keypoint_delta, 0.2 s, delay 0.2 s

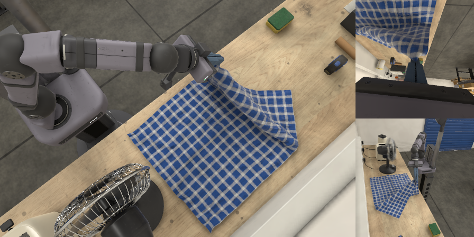R 122 716 378, 57 73 37, -55 0 84, 2. Camera 926, 0 97 26, 100 0 0

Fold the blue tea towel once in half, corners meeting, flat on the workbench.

R450492455494509490488510498
